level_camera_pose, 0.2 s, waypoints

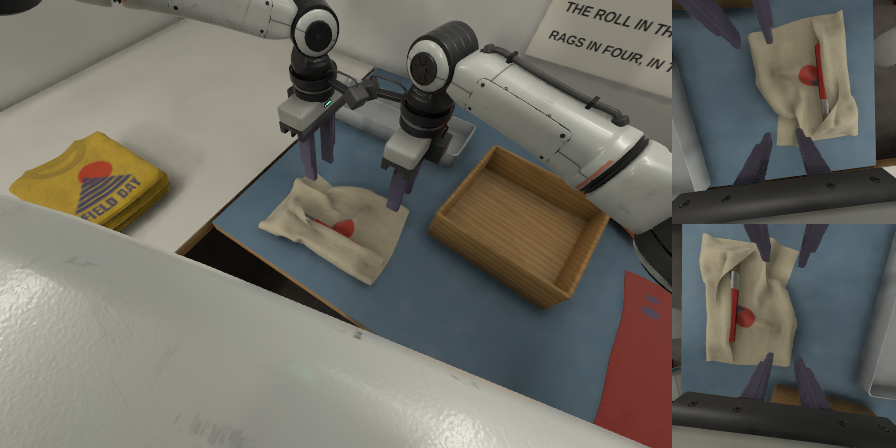R 120 450 344, 0 100 0, 56 0 83, 39. L -33 448 420, 0 100 0, -57 0 -82, 44. Base. Head 22 58. Camera 509, 0 85 53, 100 0 0
R530612336500600500556500583039 L492612355500600500443500418044 B500500500 E500500

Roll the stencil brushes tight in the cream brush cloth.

R530612336499600500557500582039 L492612355500600500443500418041
